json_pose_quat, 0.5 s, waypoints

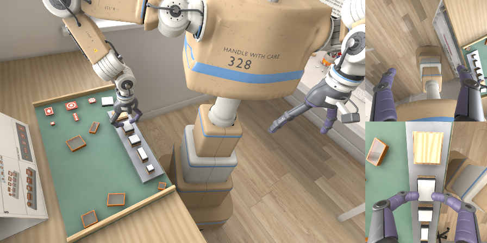R 68 -425 62, 0 0 -100, -43 90 0, 22, tips 0 -21 129, 0 17 129. L 345 36 386, 0 0 -100, 0 -100 0, 126, tips 0 75 146, 0 -74 147. Base. Camera 670 -359 767, -66 17 -74, 10 98 15
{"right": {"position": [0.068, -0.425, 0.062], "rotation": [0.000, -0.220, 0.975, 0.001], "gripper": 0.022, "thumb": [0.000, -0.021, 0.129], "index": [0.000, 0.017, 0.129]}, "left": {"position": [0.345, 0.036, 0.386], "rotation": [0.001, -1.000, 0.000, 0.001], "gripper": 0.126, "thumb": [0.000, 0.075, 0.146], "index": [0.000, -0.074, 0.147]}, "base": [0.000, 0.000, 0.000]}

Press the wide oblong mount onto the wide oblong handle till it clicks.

{"right": {"position": [0.068, -0.425, 0.052], "rotation": [0.000, -0.220, 0.976, 0.002], "gripper": 0.024, "thumb": [0.000, -0.020, 0.130], "index": [0.000, 0.020, 0.130]}}
